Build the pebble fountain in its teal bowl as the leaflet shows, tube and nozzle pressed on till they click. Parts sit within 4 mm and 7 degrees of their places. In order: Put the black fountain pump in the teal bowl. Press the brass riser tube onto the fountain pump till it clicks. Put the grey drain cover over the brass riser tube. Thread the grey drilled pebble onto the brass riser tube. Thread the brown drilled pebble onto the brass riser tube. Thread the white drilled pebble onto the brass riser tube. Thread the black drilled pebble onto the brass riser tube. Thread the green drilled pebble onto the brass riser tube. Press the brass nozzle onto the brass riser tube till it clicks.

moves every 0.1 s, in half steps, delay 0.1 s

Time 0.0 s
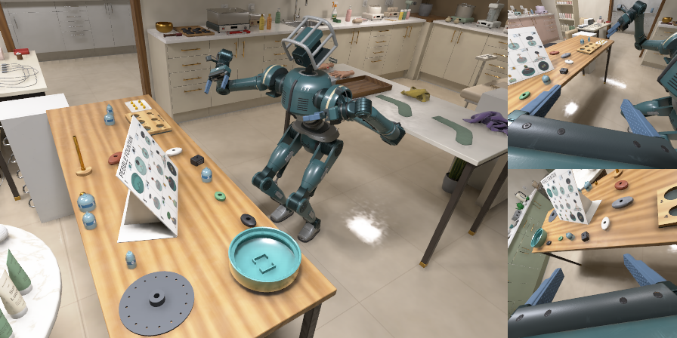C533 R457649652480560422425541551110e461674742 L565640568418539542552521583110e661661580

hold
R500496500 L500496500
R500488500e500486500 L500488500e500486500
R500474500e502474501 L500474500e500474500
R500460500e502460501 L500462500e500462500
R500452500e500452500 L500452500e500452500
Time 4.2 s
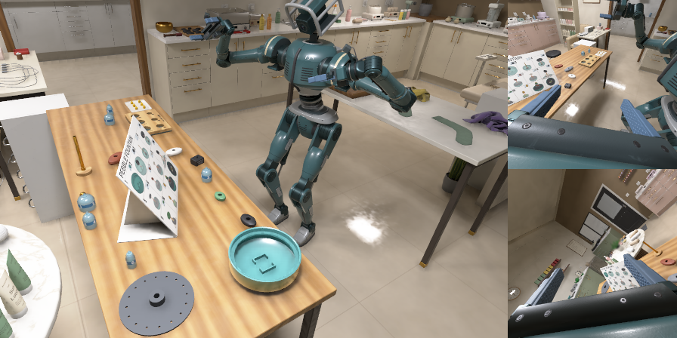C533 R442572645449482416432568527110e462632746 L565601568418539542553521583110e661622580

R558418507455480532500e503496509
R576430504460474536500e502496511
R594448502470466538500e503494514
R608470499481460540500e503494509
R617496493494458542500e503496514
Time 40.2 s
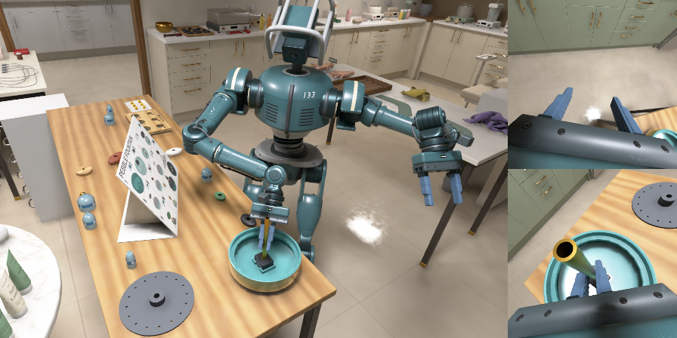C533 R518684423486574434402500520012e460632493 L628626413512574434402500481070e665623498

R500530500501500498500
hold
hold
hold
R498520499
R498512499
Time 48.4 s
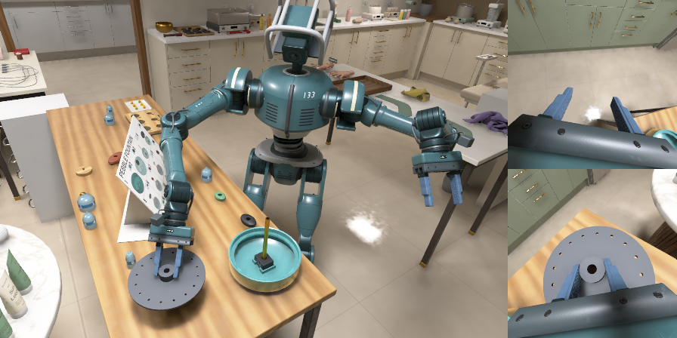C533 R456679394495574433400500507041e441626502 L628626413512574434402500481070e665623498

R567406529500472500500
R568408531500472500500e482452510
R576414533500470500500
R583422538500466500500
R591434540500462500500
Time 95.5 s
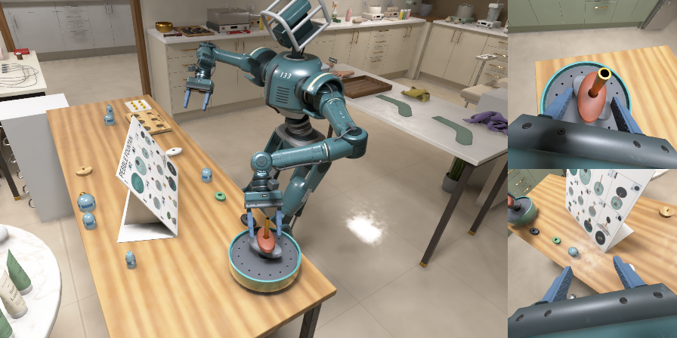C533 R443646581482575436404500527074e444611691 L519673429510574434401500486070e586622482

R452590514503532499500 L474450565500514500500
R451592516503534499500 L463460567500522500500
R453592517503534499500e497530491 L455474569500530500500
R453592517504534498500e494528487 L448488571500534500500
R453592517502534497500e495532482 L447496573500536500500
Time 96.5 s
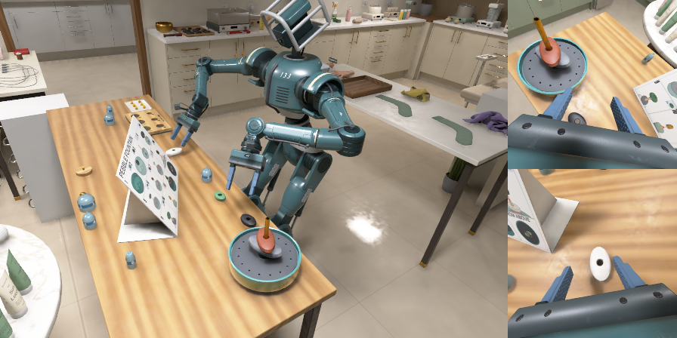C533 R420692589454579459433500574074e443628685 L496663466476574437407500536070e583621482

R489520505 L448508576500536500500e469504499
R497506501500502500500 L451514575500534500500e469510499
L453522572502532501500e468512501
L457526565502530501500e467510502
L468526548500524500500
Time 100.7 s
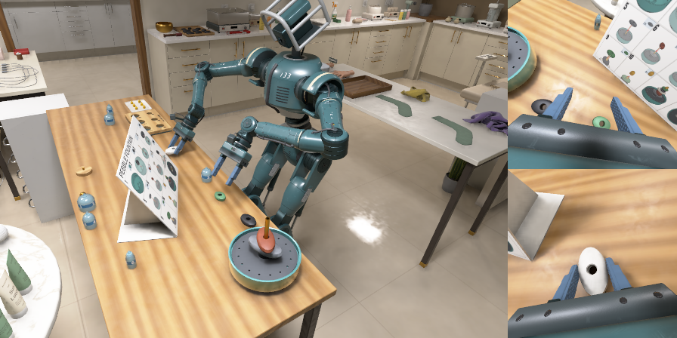C533 R415701588452579461437500578049e442632681 L480670491453574452429500570070e571624482

R503426459500480500500
R506426444500472500500
R508426433500468500500
R509428432500466500500e484460466
R509428432499466502500
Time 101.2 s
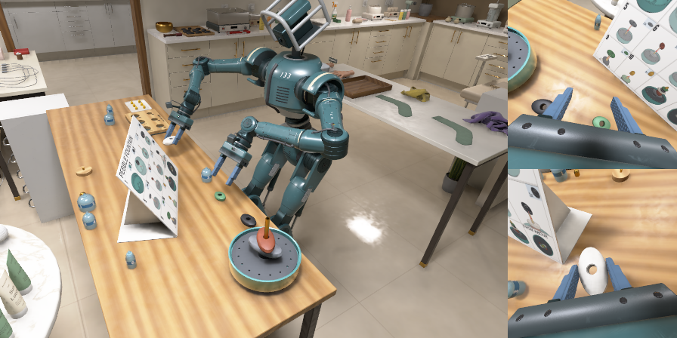C533 R416680575462579452421500562049e438623674 L480670491453574452429500570070e571624482

R508428433499466502500
R508430436499468502500
R506438444500472500500
R506454458500478500500
R503470473500486500500
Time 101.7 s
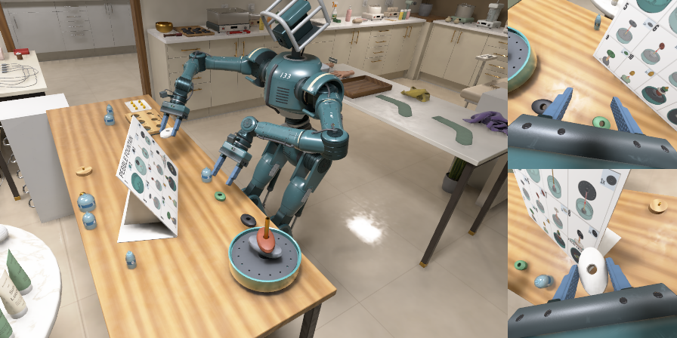C533 R418664560476579444408500539049e436617666 L480670491453574452429500570070e571624482

R502486487
R501494496498498499500
hold
hold
hold
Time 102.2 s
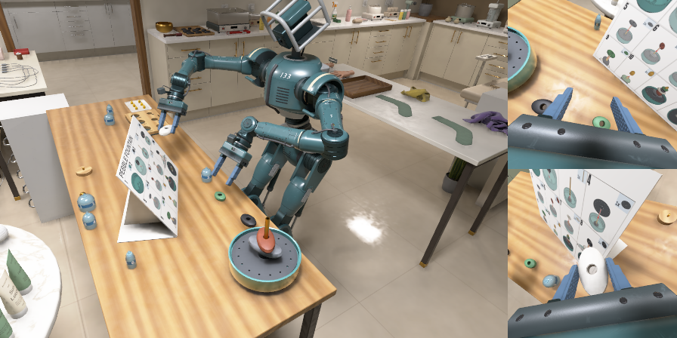C533 R418660556480579442406500533049e436615663 L480670491453574452429500570070e571624482

hold
B501500503
B503501510
B505503521
B508505534
B511507545
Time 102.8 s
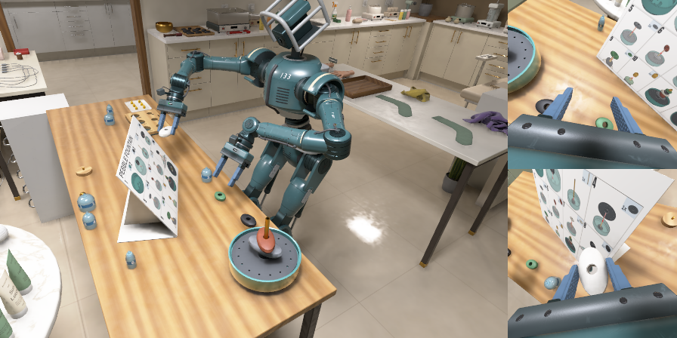C533 R419660551482579441405501530049e434616659 L483670488455574451427501568070e575624482

B514508554
B515509562
B517511570
B518512575
B519512578
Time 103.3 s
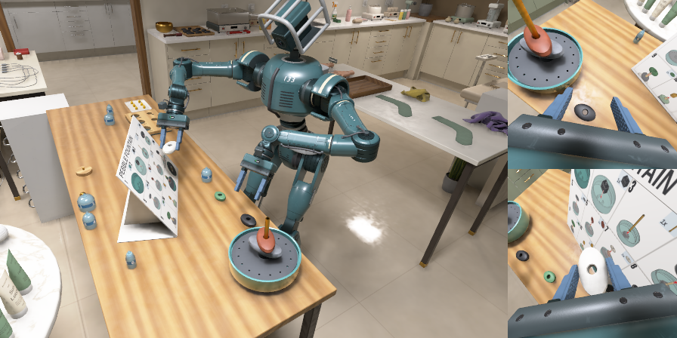C533 R434660513496579438400501507049e423615615 L510670466467574441413500549070e605624481

B519512580
R501498503499500502500 B519512580
B519512579
B518512575
R500500500 B517511570
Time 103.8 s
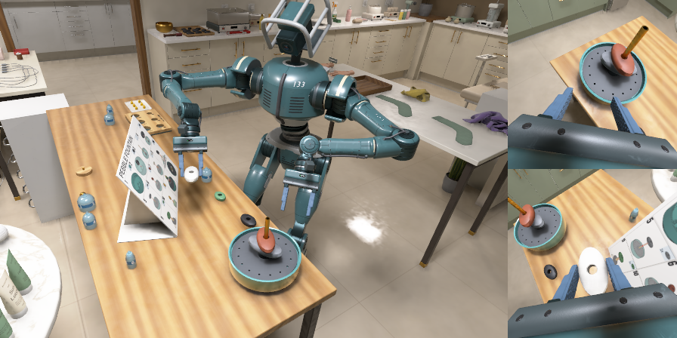C533 R461660474512579439402500481049e422615576 L547670449484574435403500525070e631624488

B515510563
B513508555
B511506545
B509505534
R499498502 B506503523
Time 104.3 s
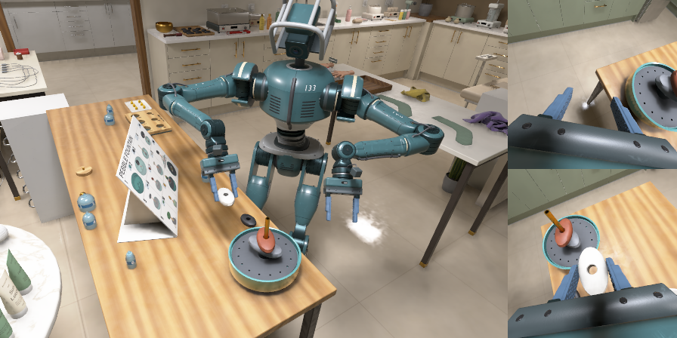C533 R493661447525579444409500459049e432616535 L582670443499574433400500501070e655624500

B503502511
hold
hold
hold
hold
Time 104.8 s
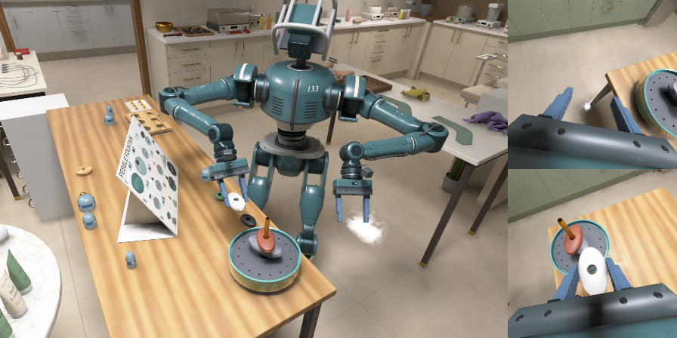C533 R497660445527579444410500456049e433616532 L586670443501574433400500498070e657624501

R510492492500494500500
R520482484500486500500
R534472474500478500500
R544468466500472500500
R549468462500468500500
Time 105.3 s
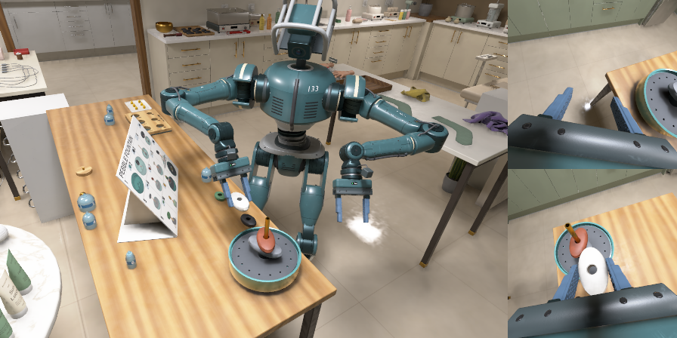C533 R502656441534579448416500446049e438615527 L586670443501574433400500498070e657624501

R550470461499466502500
R549476462497466501500
R549482462498468499500
R545494465500470500500
R540500469499472502500
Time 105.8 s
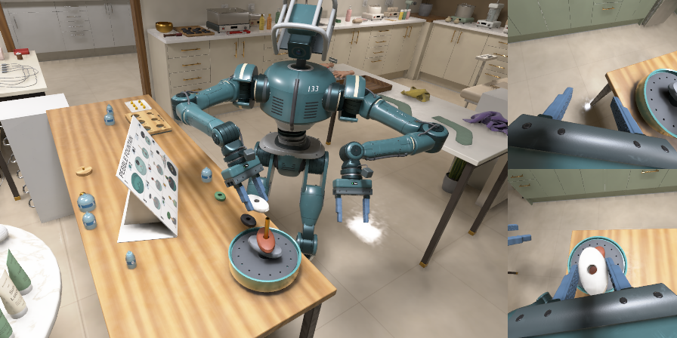C533 R514651431546579459434500425049e449615517 L586670443501574433400500498070e657624501

R529506478499480502500
R519506486500488500500
R509504494500494500500
hold
hold
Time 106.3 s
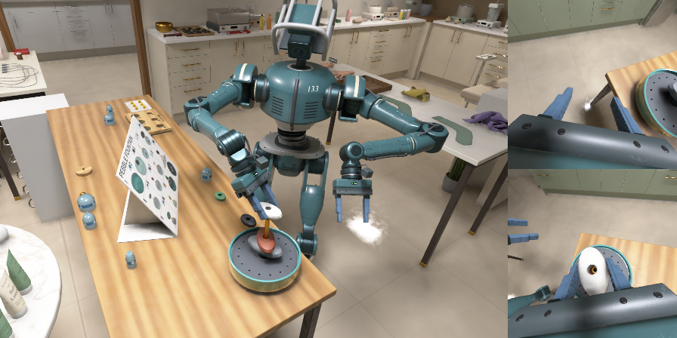C533 R521652426552579468447500415049e460616511 L586670443501574433400500498070e657624501

R499508497498500499500
R501516496
R501522496
R501522498
R500528500
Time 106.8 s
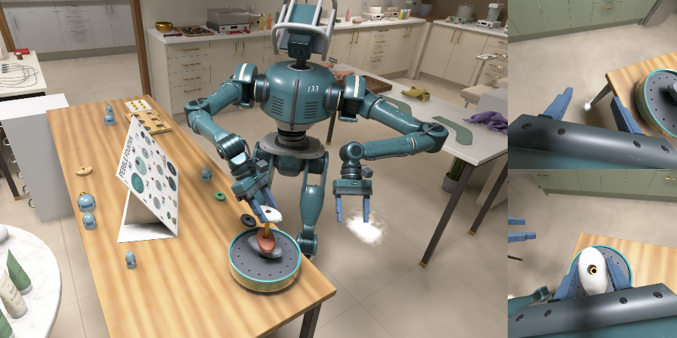C533 R521655425552579467447500415049e460619511 L586670443501574433400500498070e657624501

R500536500
R498550499
R498558499
R500554500
R500542500
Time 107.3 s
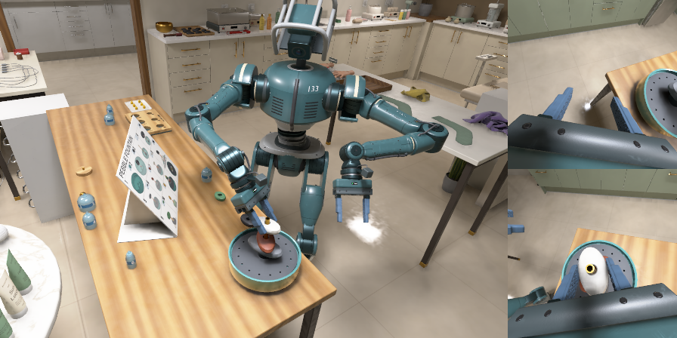C533 R521667425552579467447500415049e461625511 L586670443501574433400500498070e657624501

R500528500
R500520500
R500510500
R500504500500500500517
hold
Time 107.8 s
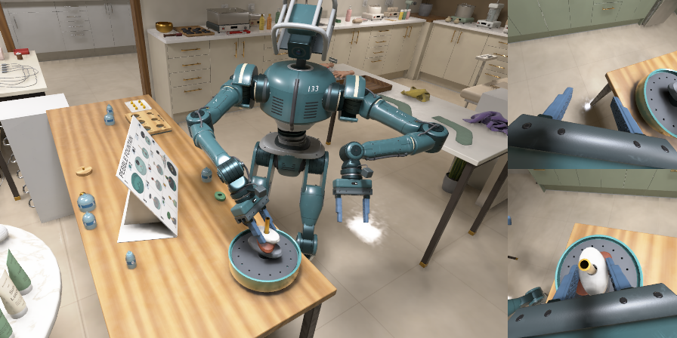C533 R521673425553578467448500415049e461627511 L586670443501574433400500498070e657624501

hold
R500500500
hold
hold
hold
R486484507
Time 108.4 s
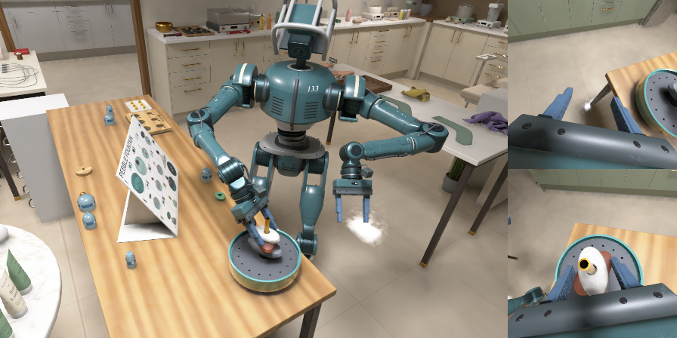C533 R521673425552579467448500415066e461628511 L586670443501574433400500498070e657624501

R471470519
R459458533500502500500
R457458548500504500504
R462472566500510500500
R472496582500514500500
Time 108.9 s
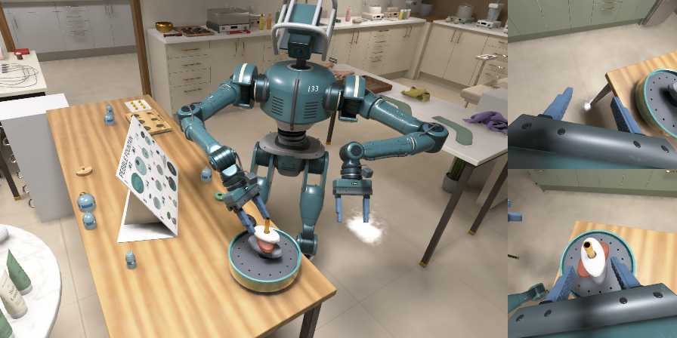C533 R514666432552579466446499416067e450624517 L586670443501574433400500498070e657624501

R482526589503516499500
R486550587503516499500e442504560
R489566582500516500500
R491570580500516500500
R490572577503516499500
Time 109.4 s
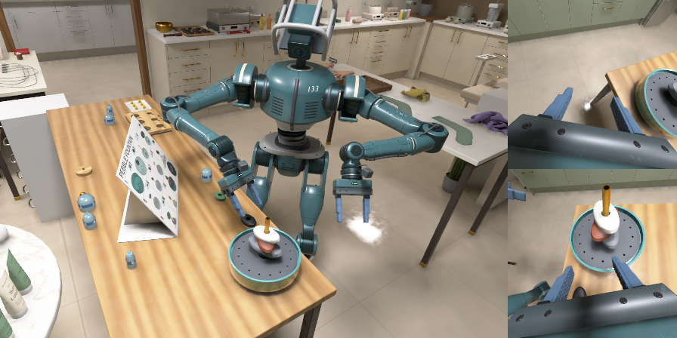C533 R508675456545579458433499426070e431625535 L586670443501574433400500498070e657624501

R489574574503516499500
R490572570500516500500
R490564566500514500500
R493548548500510500500
R496532531500506500500
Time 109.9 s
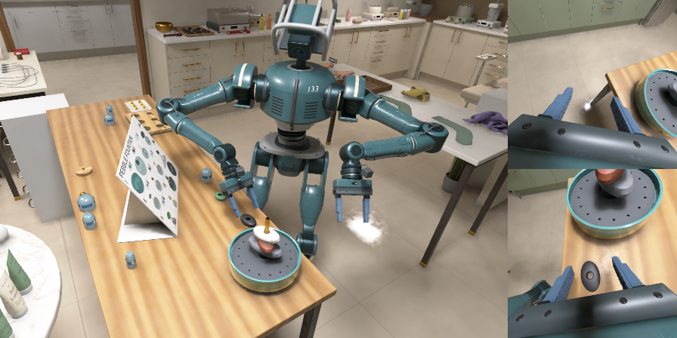C533 R505692473540579453424500435070e427632545 L586670443501574433400500498070e657624501

R497516515
hold
hold
hold
R506510494502498501500
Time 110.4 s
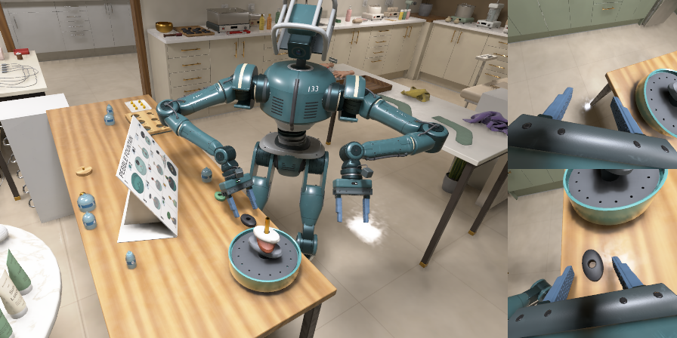C533 R505696477539579452422500437070e426634548 L586670443501574433400500498070e657624501

R512520489502496501500
R515530488501496498500
R511536490501496498500
R506532494e510508488
R504522498
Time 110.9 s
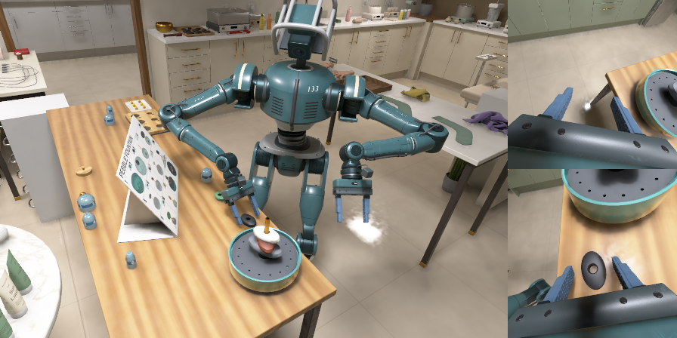C533 R507703475540579454424501434070e428637545 L586670443501574433400500498070e657624501

R502510497
R500506500
R498502499500500500460
R500502500500500500460
R500502500500500500460
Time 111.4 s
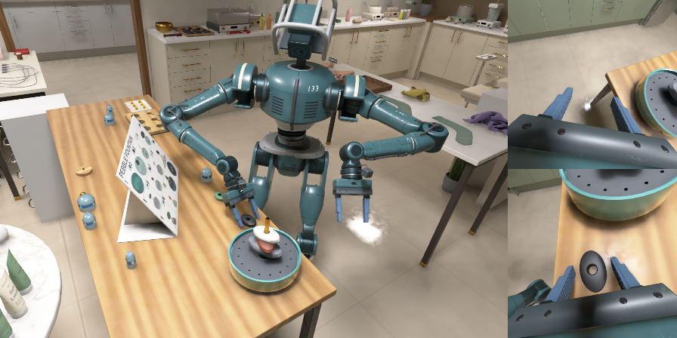C533 R508704475540579454424500434061e429638544 L586670443501574433400500498070e657624501

R500502500500500500460
R500502500500500500460
R500502500500500500490
R500502500500500500490
R500502500502500501490
hold
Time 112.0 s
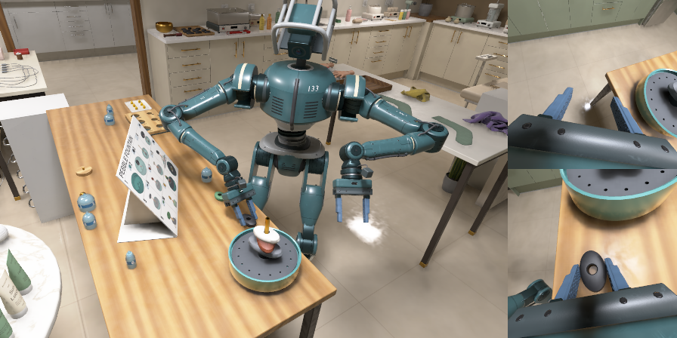C533 R508704475541579454425500434045e429638544 L586670443501574433400500498070e657624501

hold
hold
R500502500500500500500
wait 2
R500478500
R501452496
R504428483498504499500
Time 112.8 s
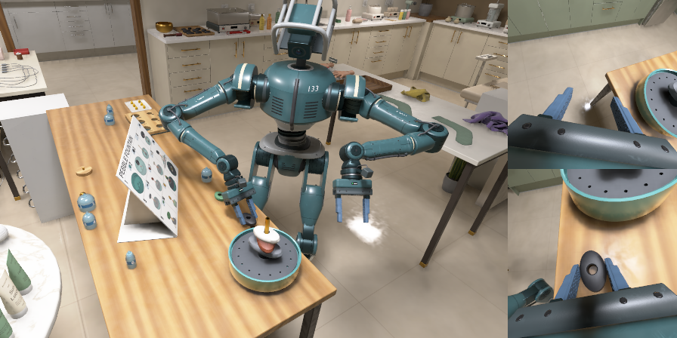C533 R508702475540579454424500434045e429637544 L586670443501574433400500498070e657624501

R508420474500510500500
R512414456500516500500e514468464
R517408442500520500500e522464452
R517406434500522500500e530464448
R518406433500522500500e535464447
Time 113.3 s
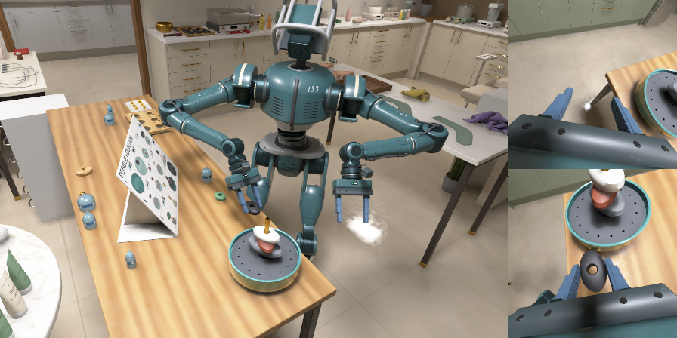C533 R511677462533579449416500446045e432627534 L587670443501574433400500498070e657624501

R519408431498522499500e540464447
R518412428498524499500e544462448
R518418421500528500500e557462442
R521428413500530500500e568462440
R523448410500530500500e574468441
